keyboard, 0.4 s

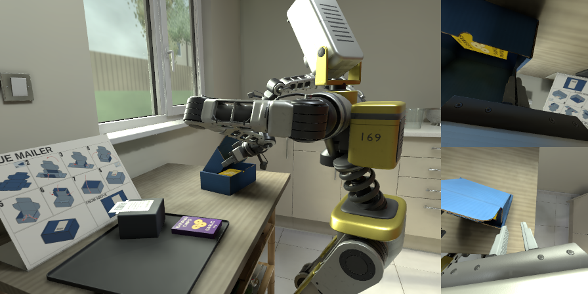R 156 165 1208, -39 89 23, 12 -20 97, 28. L 12 275 1026, -69 55 47, -55 3 -84, 2. Base. Camera 403, -1 20 98, 100 3 0

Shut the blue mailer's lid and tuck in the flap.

R> a43 r39 s7 i14 q35 l12 z34 L> s1 x2
